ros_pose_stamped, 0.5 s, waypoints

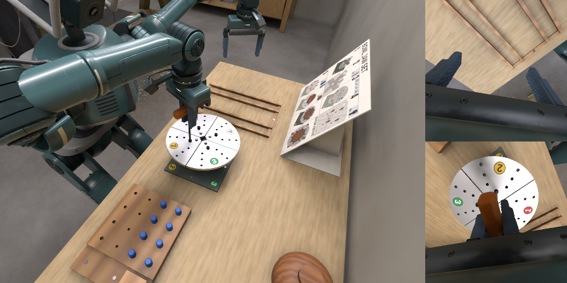R 370 -31 191, 0 1 -100, -91 40 0, 17. L 380 349 203, 0 1 -100, -84 -54 -1, 106. Base. Camera 592 -429 617, -24 62 -75, 91 40 5
right_pose: {position: {x: 0.3704, y: -0.0312, z: 0.1913}, orientation: {x: -0.546, y: 0.838, z: 0.004, w: 0.003}}
right_gripper: {position: 0.0171}
left_pose: {position: {x: 0.3804, y: 0.3488, z: 0.2033}, orientation: {x: -0.877, y: 0.481, z: 0.001, w: 0.004}}
left_gripper: {position: 0.1062}
base: {forward: 0.0000, left: 0.0000, turn_left: 0.000}

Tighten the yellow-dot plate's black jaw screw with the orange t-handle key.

right_pose: {position: {x: 0.3689, y: -0.0302, z: 0.1912}, orientation: {x: -0.018, y: 1.000, z: 0.004, w: 0.001}}
right_gripper: {position: 0.0000}
left_pose: {position: {x: 0.3803, y: 0.3484, z: 0.2032}, orientation: {x: -0.877, y: 0.481, z: 0.001, w: 0.004}}
base: {forward: -0.0001, left: 0.0000, turn_left: 0.000}
